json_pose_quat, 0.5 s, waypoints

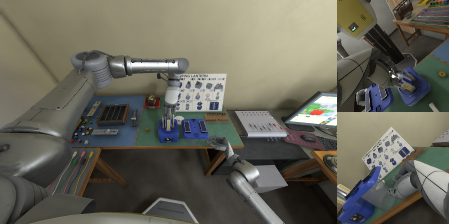R 517 -184 72, 33 92 -21, 94 -34 0, 4, tips 16 36 134, 17 65 136, 7 47 80, -11 44 72. L 564 68 228, 1 1 -100, 100 -2 1, 19, tips 16 -33 134, 26 -68 136, 6 -68 136, -11 -43 71. Base. Head 8 46. Camera 135 9 683, 69 10 -72, 14 -99 0
{"right": {"position": [0.517, -0.184, 0.072], "rotation": [0.362, -0.636, -0.446, -0.515], "gripper": 0.004, "thumb": [0.016, 0.036, 0.134], "index": [0.017, 0.065, 0.136], "middle": [0.007, 0.047, 0.080], "ring": [-0.011, 0.044, 0.072]}, "left": {"position": [0.564, 0.068, 0.228], "rotation": [0.000, -0.714, -0.701, -0.005], "gripper": 0.019, "thumb": [0.016, -0.033, 0.134], "index": [0.026, -0.068, 0.136], "middle": [0.006, -0.068, 0.136], "ring": [-0.011, -0.043, 0.071]}, "base": [0.000, 0.000, 0.000], "head": [0.138, 0.802]}

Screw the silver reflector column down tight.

{"right": {"position": [0.517, -0.183, 0.072], "rotation": [0.362, -0.637, -0.446, -0.514], "index": [0.016, 0.065, 0.136]}, "left": {"position": [0.563, 0.070, 0.229], "rotation": [0.001, -0.257, -0.966, -0.004], "gripper": 0.018, "thumb": [0.016, -0.033, 0.135], "index": [0.025, -0.068, 0.136]}}
